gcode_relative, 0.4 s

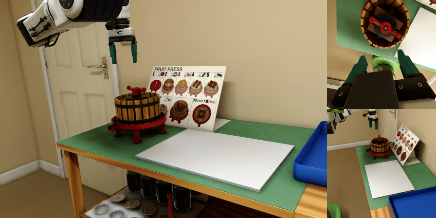R 713 312 328, 0 0 -100, 49 -87 0, 75. Base. Camera -77 -497 391, 76 61 -24, 61 -79 -7

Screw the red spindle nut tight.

G91 G1 X-2.7 Y-0.3 Z4.4
